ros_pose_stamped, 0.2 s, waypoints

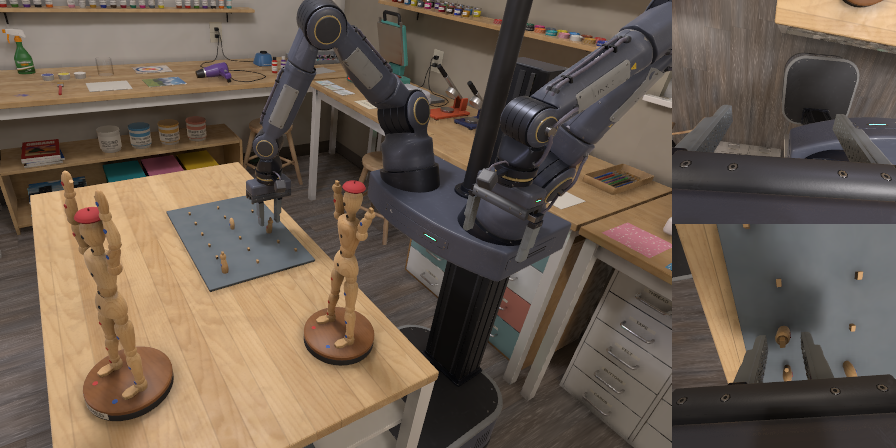R 401 -317 52, -1 0 -100, 100 -7 -1, 35. L 240 255 265, 0 0 -100, 0 -100 0, 110. Base. Camera 919 642 707, -53 -67 -52, -81 58 7
right_pose: {position: {x: 0.4014, y: -0.3175, z: 0.0517}, orientation: {x: -0.733, y: -0.680, z: 0.004, w: 0.001}}
right_gripper: {position: 0.0354}
left_pose: {position: {x: 0.2404, y: 0.2549, z: 0.2654}, orientation: {x: 1.000, y: 0.000, z: -0.001, w: 0.000}}
left_gripper: {position: 0.1100}
base: {forward: 0.0000, left: 0.0000, turn_left: 0.000}

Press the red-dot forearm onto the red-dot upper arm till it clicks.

right_pose: {position: {x: 0.4014, y: -0.3172, z: 0.0280}, orientation: {x: -0.733, y: -0.680, z: 0.003, w: 0.000}}
left_pose: {position: {x: 0.2402, y: 0.2550, z: 0.2654}, orientation: {x: 1.000, y: 0.000, z: -0.001, w: 0.001}}
base: {forward: 0.0000, left: 0.0001, turn_left: 0.000}
